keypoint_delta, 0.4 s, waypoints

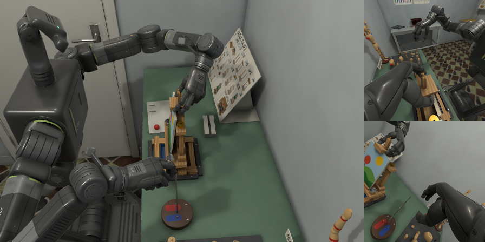R -63 711 483, 37 91 20, 80 -42 43, 46, tips 15 16 124, 24 77 125, 6 77 125, -10 40 66, -21 39 59. L -17 703 802, -55 84 -4, -6 0 100, 66, tips 15 -6 124, 24 -87 126, 6 -87 125, -10 -41 63, -22 -40 56. Base. Camera 1021, 0 71 71, 100 0 0

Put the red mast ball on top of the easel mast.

R500500500503498502496502498i500500500m500500500r500500500l500500500 L513475502502501497501501506t501499500i500500500m500500500r500500503l500500503 B500500500
